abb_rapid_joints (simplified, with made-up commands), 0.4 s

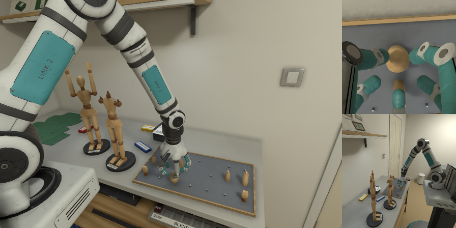R joints 36 31 123 13 24 -75, 433 -239 82, 9 5 -99, 89 45 10, 49, tips 0 -33 147, 31 -10 146, 19 26 147, -19 26 147, -31 -10 146. Torso joints 752. Camera -141 -408 600, 88 26 -41, 26 -96 -4
MoveAbsJ [35.7,31.5,122.6,13.4,23.6,-74.9], v10, fine, tool0;
g_MoveTo 49.3;
Set_thumb [0.0,-32.8,146.6];
Set_index [31.5,-9.8,146.3];
Set_middle [19.2,26.2,146.6];
Set_ring [-19.4,26.4,146.7];
Set_little [-31.0,-10.3,146.2];
Set_torso [751.7];

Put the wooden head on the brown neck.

MoveAbsJ [35.7,36.1,121.5,15.6,20.3,-77.2], v80, fine, tool0;
g_MoveTo 49.2;
Set_thumb [0.0,-32.9,146.6];
Set_index [31.6,-9.7,146.2];
Set_middle [19.2,26.4,146.5];
Set_ring [-19.2,26.1,146.8];
Set_little [-31.0,-9.6,146.2];
